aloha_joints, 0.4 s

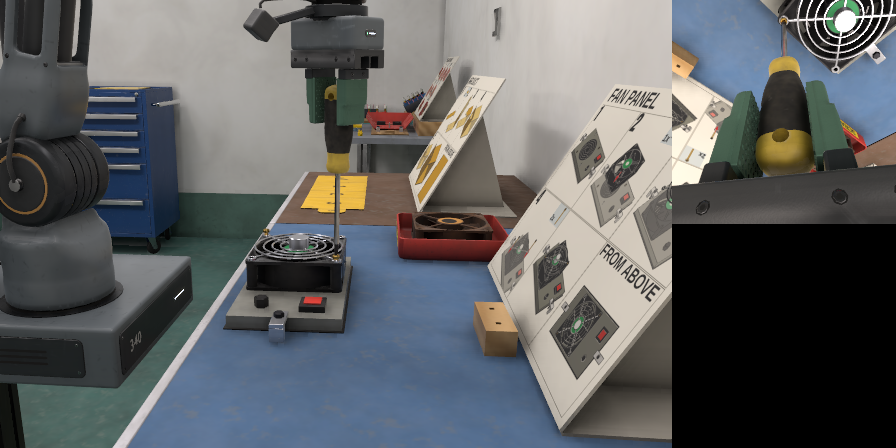R joints 7 2 100 1 78 118, 442 -48 234, 0 1 -100, -81 59 0, 31. Torso joints 398. Base. Camera 503 -768 288, -8 97 -25, 100 9 1
[0.131, 0.035, 1.737, 0.009, 1.366, 2.064, 0.33, 0.398, 0.000, 0.000, 0.000]

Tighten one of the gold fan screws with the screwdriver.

[0.130, 0.032, 1.732, 0.009, 1.374, 2.039, 0.23, 0.398, 0.000, 0.000, 0.000]
